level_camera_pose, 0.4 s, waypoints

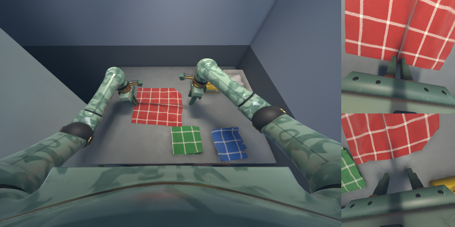R 114 522 395, -16 99 -1, 3 1 100, 49. L -216 571 405, 17 99 -1, -2 -1 -100, 12. Base. Head 0 60. Camera 1388, 0 87 50, 100 0 0
R529631349484599499503501600049 L446643351517599499498499400012 B500500500 E500500

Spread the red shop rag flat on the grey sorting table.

R522634349484599500504501600049 L446643351517599499498499400030
